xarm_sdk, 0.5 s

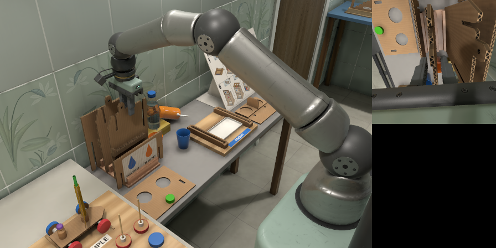R 698 66 264, 3 0 -100, 100 1 3, 23. Base. Camera -72 664 881, 53 -62 -58, -76 -65 0
arm.set_servo_cartesian([697.7, 66.5, 264.2, 178.4, 0.0, 90.4])
arm.set_gripper_position(174)
base.move(0.0, 0.0, 0.0)

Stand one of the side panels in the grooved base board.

arm.set_servo_cartesian([698.4, 65.6, 250.5, 178.4, 0.0, 90.3])
arm.set_gripper_position(0)
base.move(0.0, -0.2, 0.0)
